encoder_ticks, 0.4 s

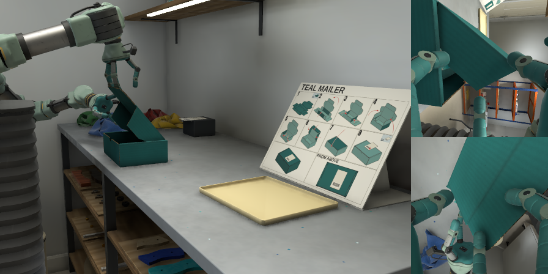R joints 107 8 -85 88 -124 119 40, 503 30 246, 18 0 -98, -98 0 -18, 72, tips 0 -44 146, 39 21 147, -38 22 147. L joints 29 49 -29 113 -87 49 -32, 499 122 142, 36 -91 -21, 47 -2 88, 79, tips 0 46 146, 42 -25 146, -42 -24 147. Torso joints 362. Base. Camera 172 -1440 330, 40 90 -18, 92 -40 0
3261,2139,1086,3052,632,3401,2508,72,0,-44,146,39,21,147,-38,22,147,2377,2608,1715,3336,1054,2607,1681,79,0,46,146,42,-25,146,-42,-24,147,362,0,0,2048

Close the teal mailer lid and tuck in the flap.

3259,2141,1086,3054,633,3400,2508,72,0,-44,146,38,22,147,-38,22,146,2509,2475,1688,2939,1204,3019,1046,142,0,79,147,71,-41,147,-71,-41,147,363,0,0,2048
